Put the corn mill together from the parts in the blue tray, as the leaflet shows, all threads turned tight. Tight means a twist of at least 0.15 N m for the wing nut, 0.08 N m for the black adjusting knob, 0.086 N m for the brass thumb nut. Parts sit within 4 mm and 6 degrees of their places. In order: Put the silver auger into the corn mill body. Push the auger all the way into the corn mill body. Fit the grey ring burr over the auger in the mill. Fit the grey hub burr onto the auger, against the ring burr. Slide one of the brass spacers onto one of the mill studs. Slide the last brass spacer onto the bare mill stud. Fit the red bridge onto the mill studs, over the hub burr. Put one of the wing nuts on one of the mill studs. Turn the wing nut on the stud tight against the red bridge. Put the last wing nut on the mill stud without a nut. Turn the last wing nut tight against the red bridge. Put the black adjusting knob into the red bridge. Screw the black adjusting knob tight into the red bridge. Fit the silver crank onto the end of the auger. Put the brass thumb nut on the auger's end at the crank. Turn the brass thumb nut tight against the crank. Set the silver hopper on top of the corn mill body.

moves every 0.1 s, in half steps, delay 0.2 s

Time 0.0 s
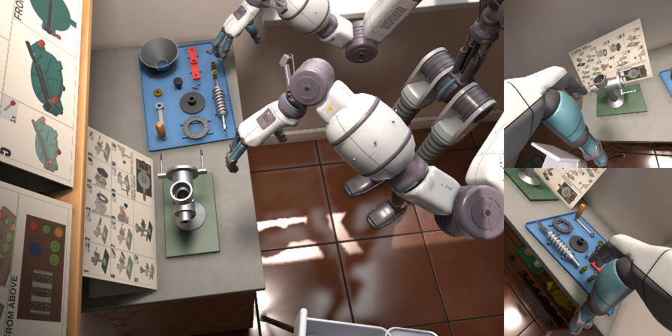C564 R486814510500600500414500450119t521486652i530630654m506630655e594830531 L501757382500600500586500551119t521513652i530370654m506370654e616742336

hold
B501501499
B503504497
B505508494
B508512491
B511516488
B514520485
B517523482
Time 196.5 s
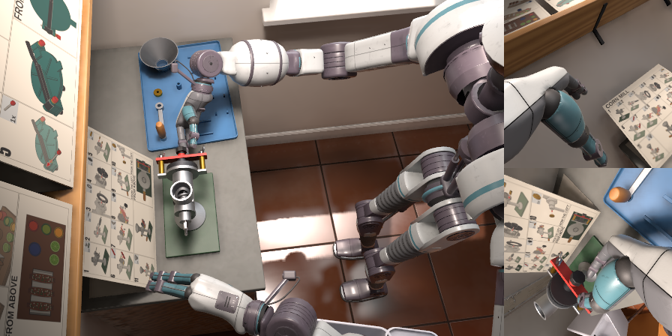C564 R448807407513500401457590494022t518527653i523586655m509554592e564808488 L463755294437576516574565481119t521514652i530370654m506370654e612744218

R502438498t512513500
R557466506t505507500
R585502514t501502500
R556546508t499500500i500497499
R498560498t499499500i501491499
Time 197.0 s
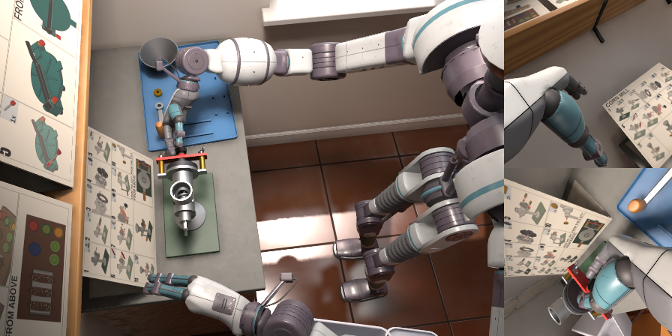C564 R450800407513501401457590495022t523531653i522594656m509554592e564806491 L462756294438577516574564481119t521514652i530370654m506370654e612744218

R442538490t499499500i500498500
R413498486m500501501
R444452492
R502438498t512513500
R560466507t504506500
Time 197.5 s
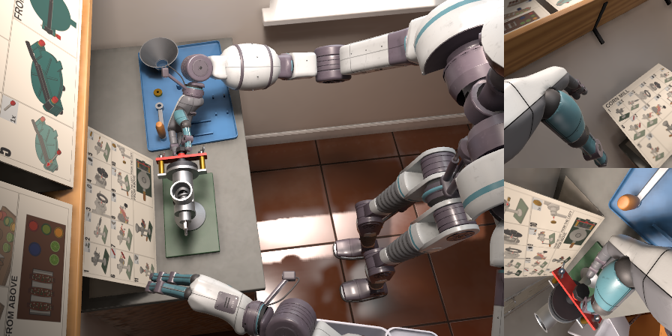C564 R441802406514499401456590493025t518525654i522586655m509554593e557804486 L462755294437576516574565481119t521514652i530370654m506370654e612744218

R585502514t501501500
R555546506t499500500
R498560498i500491499
R440538491i500498500
R413498488
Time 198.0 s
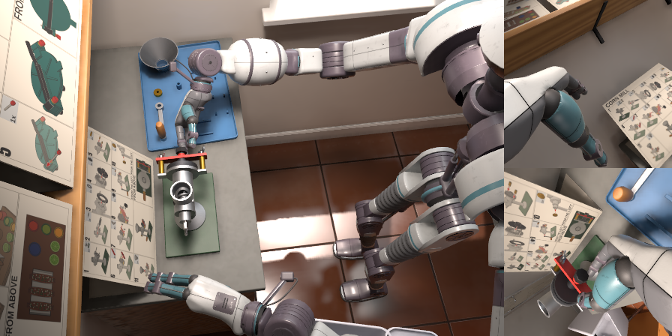C564 R453803407512500401456590495020t522530653i522587655m509555593e566808490 L463755294437576516574565481119t521514652i530370654m506370654e612744218

R446452492t503502500
R502438498t512513500
R557466506
R585502512t501501500
R555546506
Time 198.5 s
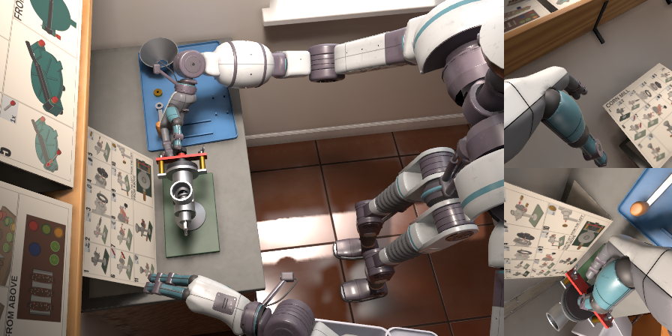C564 R444798406513500401457590494020t522530653i522586655m509555593e560805489 L462756294438577516574564481119t521514652i530370654m506370654e611744218

R498560500t499499500i500491499
R440536493i500498499
R413498486
R446452490i500501500
R502438498t512513500
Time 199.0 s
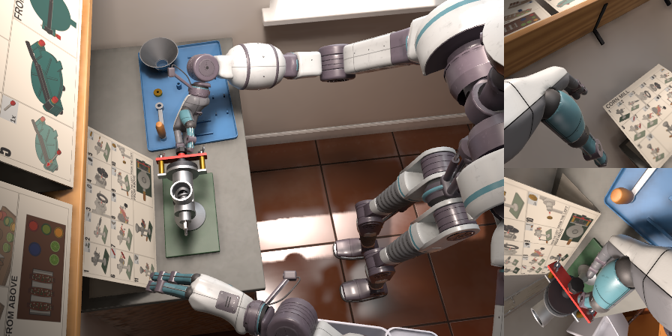C564 R444805406514499401456590493031t511519653i522585654m509555593e560806486 L463755294437576516574565481119t521514652i530370654m506370654e611744218

R558466508
R585502514t501502500
R556548508t499499500
R504564499t499499500i499489499
R442534492i500497500
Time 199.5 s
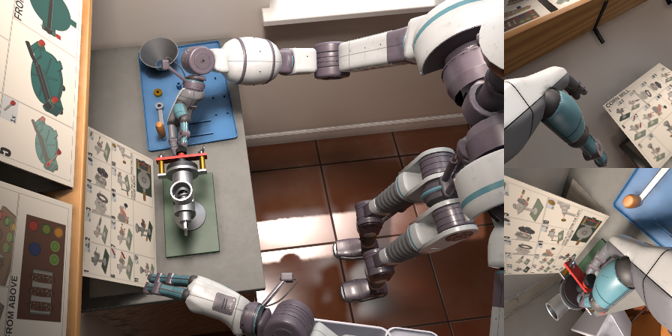C564 R452801407513501401456590495022t522531653i523591656m509555593e567808492 L462756294438577516574564481119t521514652i530370654m506370654e611744218

R415498486
R450474491
R504472499t514509501
R529484504t518513500
R527498504502500500500t511508499
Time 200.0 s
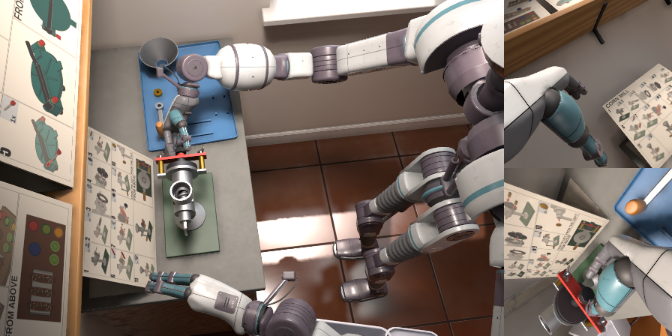C564 R444803406513500401456589494024t517526653i523586655m509555593e559805487 L462755294437576516574565481119t521514652i530370654m506370654e612744218

R512500502498500525500t508505499
R504502499492500556500
R502502498489500576500t497498501
R502500500489500580500t494498501
R502500500492500556500t494497501
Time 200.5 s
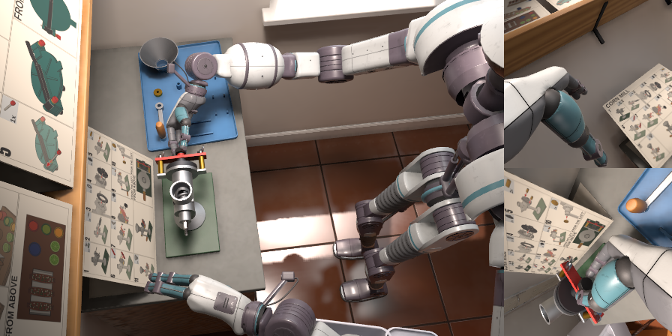C564 R447802406513500401435575492017t528533653i523586655m509555593e569812486 L462756294438577516574564481119t521514652i530370654m506370654e612744218

R500500500496502525500t497498500
hold
hold
hold
hold
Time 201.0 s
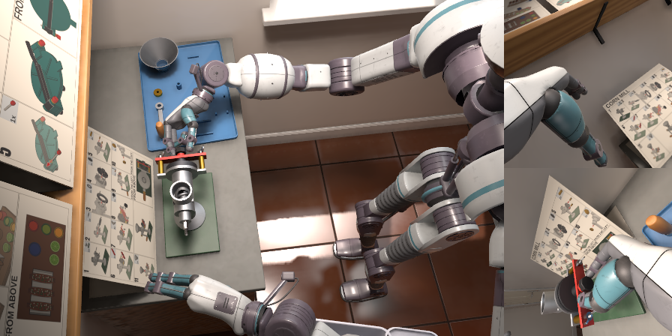C564 R447802406513501401414550489020t522530653i523586655m509555593e574817482 L462756294438576516574564481119t521514652i530370654m506370654e612744218

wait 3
Rt500504500i501495500
Rt500506500i501493500
R502500500i501493500
Rt500505500i500499499
Rt499501500i500495499
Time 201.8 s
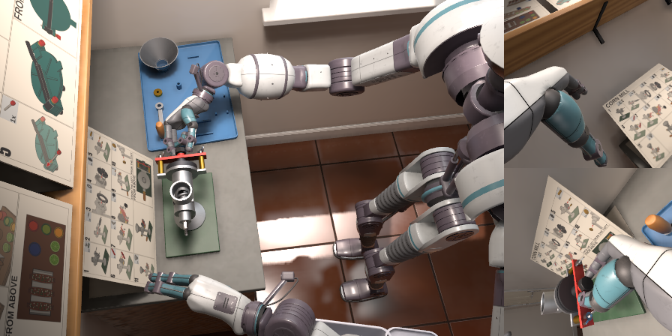C564 R447802406512500401414550489014t522534653i523583656m509555593e575817482 L462756294438576516574564481119t521514652i530370654m506370654e612744218

Rt500506498i501489497m500499498
Rt501511497i502483496m500499496
Rt501513496i503482495
Rm500500496
Rm500500496
Rm500500496
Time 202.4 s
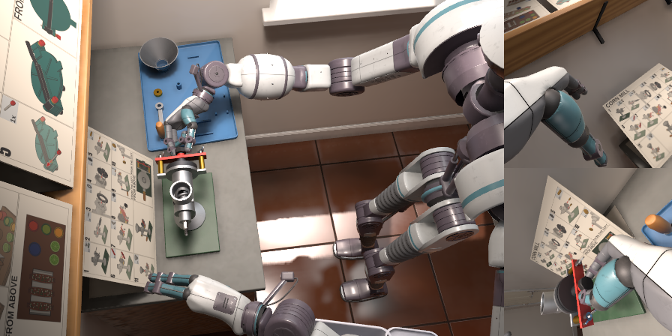C564 R447803406512500401414550489011t522536653i523581655m509554589e575817482 L462756294438576516574564481119t521514652i530370654m506370654e612744218

Rt501512497m500500496
hold
R502498500501498494500m500500496
R502498500503500479500
R502498500504500469500m500500497
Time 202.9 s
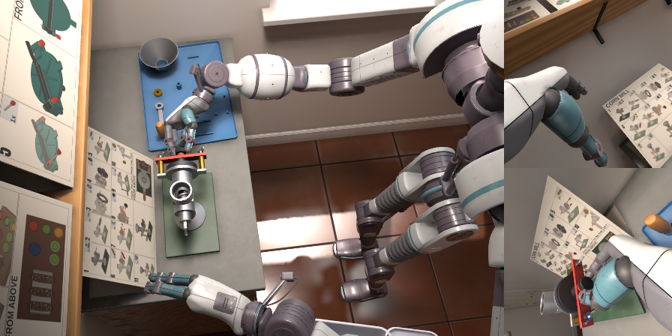C564 R447803406513500401415552489011t522536653i523581655m509554583e574816483 L462756294438576516574564481119t521514652i530370654m506370654e612744218

R502498502505500463500m500501498
R502498502504498461500
R502498502506498461500
R502500500498500514500t507512498m500501499
Rt509512497i501484496
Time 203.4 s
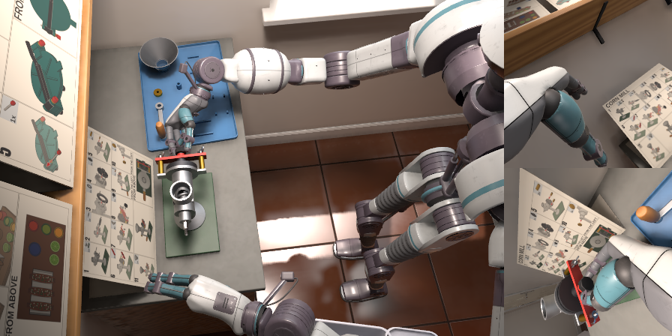C564 R447802406513500401432573491011t517536652i524581655m509555579e568811487 L462756294438576516574564481119t521514652i530370654m506370654e612744218

hold
hold
hold
R500496500501500490500
R502496500503500479500
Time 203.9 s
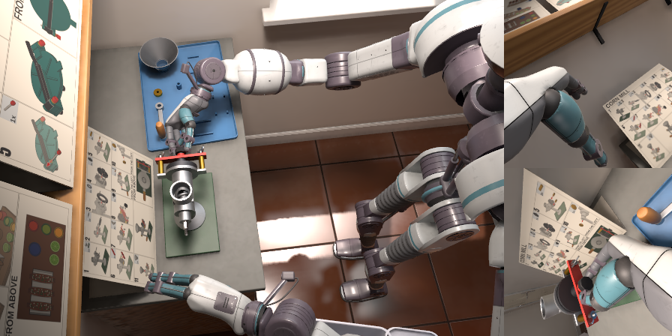C564 R447803406512500401425566491012t520535653i524580655m509556579e571813486 L462756294438576516574564481119t521514652i530370654m506370654e612744218

R502496500504500475500
R502498500503500477500
R502498500502500486500t508513497
hold
hold
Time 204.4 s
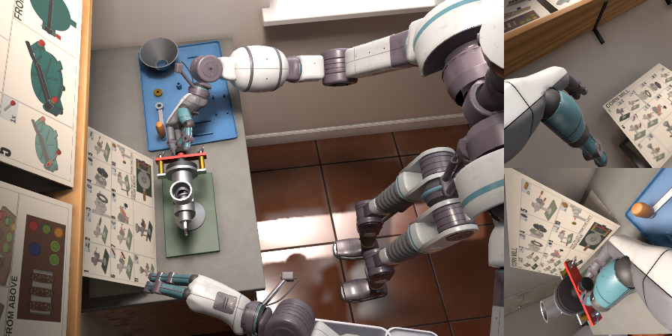C564 R447802406512500401437577493012t518536652i524580655m509556579e568810488 L462756294438576516574564481119t521514652i530370654m506370654e612744218

Rt510513497i501485496
Li499500500m500508500
Li496500500m500539493
Li493500499m501566467
Li493500499m502559446
Lm504531455
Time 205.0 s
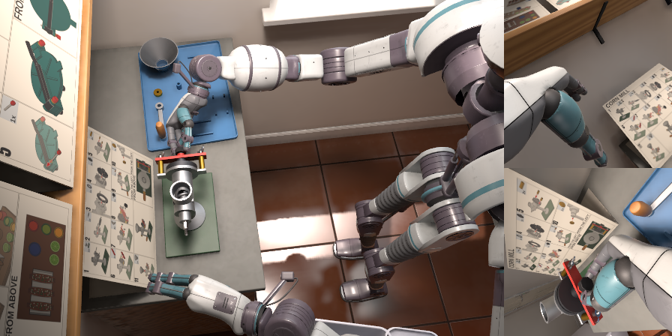C564 R447802406512501401437578493012t518536652i523580655m509556579e568810488 L462756294438576516574564481100t521514652i526371653m504415643e612744218

Rt511513497
Lm500503491
Lm501501494
Rt509511498i501488497 Lt500499500i500507502
Rt503505499i500495499 Lt500496501i500511502
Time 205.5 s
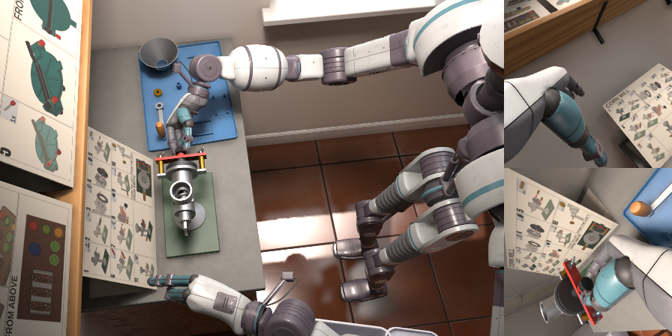C564 R447802406512501401437578493012t519536653i523580655m509556579e568810488 L462756294438576516574564481085t521514652i521371653m508446596e612744218

Rt499500500i501500500 Lt500493501i500513501
Rt500499500i500501500 Lt500491501i500511500
Lt500490500i500510500
Rt501498500 Lt500490500i500510500
Rt500497500i500501500 Lt500489500i500511500
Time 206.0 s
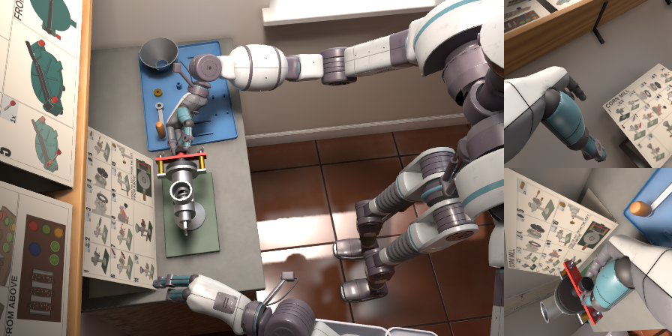C564 R447802406512500401438578493014t518535653i523583656m509556579e567810488 L462756294438576516574564481067t522504653i522387654m509446594e612744218

Rt500495500i499505499m500499503 Lt500489500i500505500
Rt501497500m500498508 Lt500489500i500505500
Rt502499500i499502499m500498509 Lt500489500i500505500
Rm500500508 Lt500497500i500506500m500500499
Rt502500500i500499500m500501506 Lt500501500i500501500
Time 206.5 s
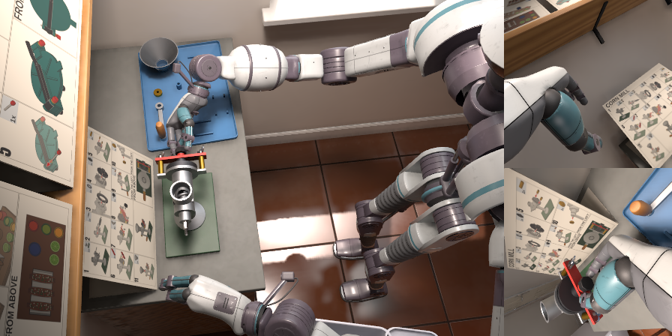C564 R447802406512500401438578493020t520530653i522588655m509554586e567810488 L462756294438576516574564481042t522486653i522401654m509446594e612744218

Rm500500503 Lt500499500i499500500
Rm499500502 Li500502500
Rm499500502 Lt500489499i501511499m500500497
Lt499498500i500499500m499500500
Rm500500501 Lt499500500i500496500
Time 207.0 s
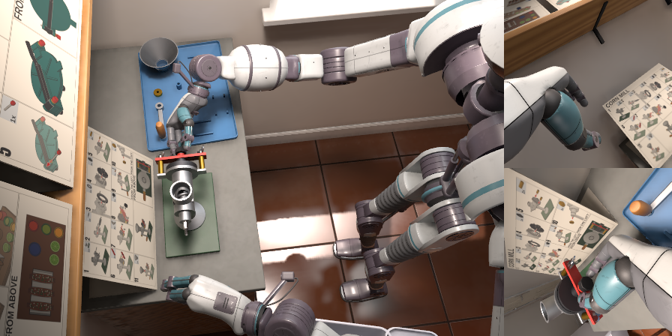C564 R447802406512500401438578493019t521530653i522587655m508554592e567810488 L462756294438576516574564481038t522483653i521404654m509446592e612744218

R499500506
R498500512 Lt500501500
R505500520498498500500
R516500524496496499500
R534502525496496499500
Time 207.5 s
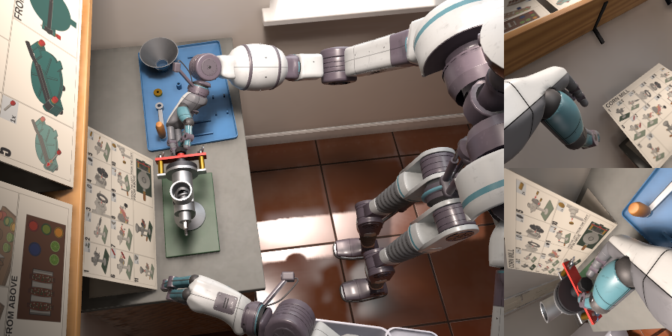C564 R447802408513500401438578492019t521530653i522587655m508554593e568810489 L462756294438576516574564481036t521481653i522403654m508446593e612744218

R552502523494494499500
R573506514490490497500
R588506505487488496500
R601506497487486496500
R604506495488486498500
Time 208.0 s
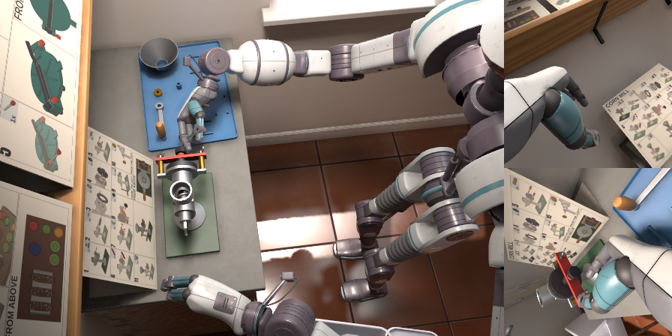C564 R463803413519493402441579483019t521530653i522587655m508554593e580813494 L462756294438576516574564481036t521481653i522403654m508446593e612744218

R606508493486486498500
R606508493485486496500
R608508492485484496500
R606506495485484496500e579516501
R606508493485486496500e580514496
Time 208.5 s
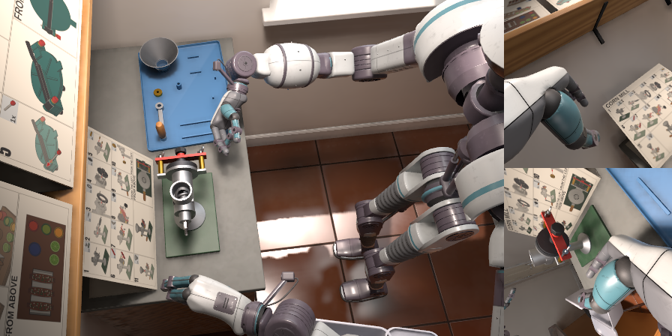C564 R491804412529481406446577468019t521530653i522587655m508554593e601818498 L462756294438576516574565481036t521481653i522403654m508446593e612744218

R608508492485486496500e580510496
R608506492485484496500e581506498
R608508492485484496500
R606510491486486498500
R604510491485486496500
